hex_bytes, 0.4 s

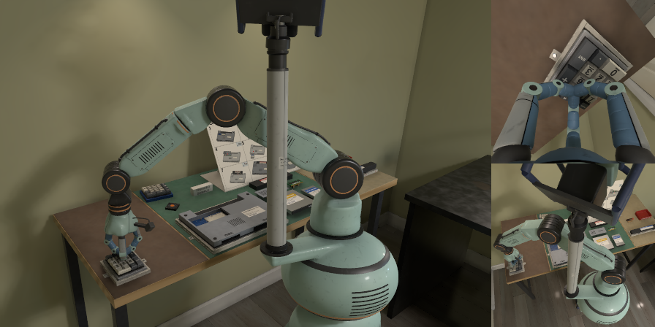R -334 733 1017, -1 100 0, -72 0 -70, 0, tips 0 -5 132, 5 4 132, -5 4 132. Base. Camera 1617, 1 39 92, 100 -3 0

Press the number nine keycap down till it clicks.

82181A5EE7097557FFC3680064D8A59F191F8FA60F91E8F2800800800
